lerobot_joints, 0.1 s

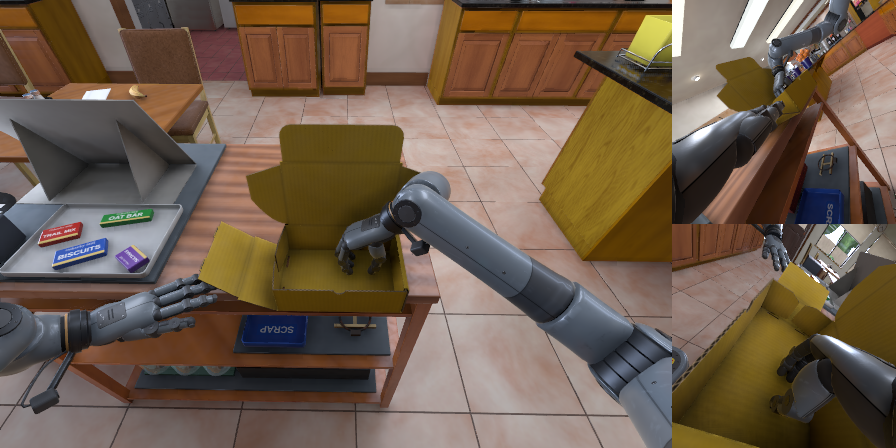R joints 36 40 -39 106 73 -74 -26, 525 -53 870, -5 -3 -100, 18 98 -4, 30, tips 16 24 124, 26 70 124, 6 70 125, -15 70 121. L joints -33 61 14 123 119 -48 -72, 395 293 855, 25 -39 -89, -47 75 -46, 27, tips 58 -103 74, 33 -143 96, 6 -151 103, -22 -144 97. Torso joints 640. Base. Head 0 45. Camera 128 0 1398, 71 0 -71, 0 -100 0
{"right_j1.pos": 36.2, "right_j2.pos": 39.9, "right_j3.pos": -38.9, "right_j4.pos": 106.4, "right_j5.pos": 72.9, "right_j6.pos": -73.8, "right_j7.pos": -26.1, "right_grip.pos": 31, "right_thumb_x.pos": 16.3, "right_thumb_y.pos": 24.0, "right_thumb_z.pos": 123.5, "right_index_x.pos": 25.6, "right_index_y.pos": 69.6, "right_index_z.pos": 124.3, "right_middle_x.pos": 5.6, "right_middle_y.pos": 70.4, "right_middle_z.pos": 124.7, "right_ring_x.pos": -14.6, "right_ring_y.pos": 69.9, "right_ring_z.pos": 120.9, "left_j1.pos": -32.6, "left_j2.pos": 60.9, "left_j3.pos": 13.6, "left_j4.pos": 122.5, "left_j5.pos": 119.5, "left_j6.pos": -48.3, "left_j7.pos": -71.6, "left_grip.pos": 28, "left_thumb_x.pos": 58.1, "left_thumb_y.pos": -103.4, "left_thumb_z.pos": 73.8, "left_index_x.pos": 33.3, "left_index_y.pos": -142.7, "left_index_z.pos": 96.4, "left_middle_x.pos": 5.6, "left_middle_y.pos": -151.1, "left_middle_z.pos": 103.3, "left_ring_x.pos": -21.9, "left_ring_y.pos": -144.3, "left_ring_z.pos": 97.3, "t1.pos": 639.8, "forward.pos": 0.0, "left.pos": 0.0, "turn_left.pos": 0.0, "pan.pos": 0.0, "tilt.pos": 45.0}

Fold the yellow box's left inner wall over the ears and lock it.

{"right_j1.pos": 36.4, "right_j2.pos": 39.4, "right_j3.pos": -39.7, "right_j4.pos": 104.8, "right_j5.pos": 73.0, "right_j6.pos": -74.1, "right_j7.pos": -26.4, "right_grip.pos": 38, "right_thumb_x.pos": 16.4, "right_thumb_y.pos": 24.1, "right_thumb_z.pos": 123.5, "right_index_x.pos": 25.5, "right_index_y.pos": 69.4, "right_index_z.pos": 124.4, "right_middle_x.pos": 5.6, "right_middle_y.pos": 83.5, "right_middle_z.pos": 128.7, "right_ring_x.pos": -14.5, "right_ring_y.pos": 69.9, "right_ring_z.pos": 120.8, "left_j1.pos": -23.4, "left_j2.pos": 65.0, "left_j3.pos": 12.0, "left_j4.pos": 120.0, "left_j5.pos": 122.1, "left_j6.pos": -56.7, "left_j7.pos": -69.7, "left_grip.pos": 30, "left_thumb_x.pos": 58.1, "left_thumb_y.pos": -103.7, "left_thumb_z.pos": 73.9, "left_index_x.pos": 33.3, "left_index_y.pos": -142.3, "left_index_z.pos": 97.0, "left_middle_x.pos": 5.6, "left_middle_y.pos": -153.5, "left_middle_z.pos": 100.7, "left_ring_x.pos": -21.8, "left_ring_y.pos": -144.7, "left_ring_z.pos": 97.2, "t1.pos": 639.3, "forward.pos": 0.0, "left.pos": 0.0, "turn_left.pos": 0.0, "pan.pos": 0.0, "tilt.pos": 45.0}
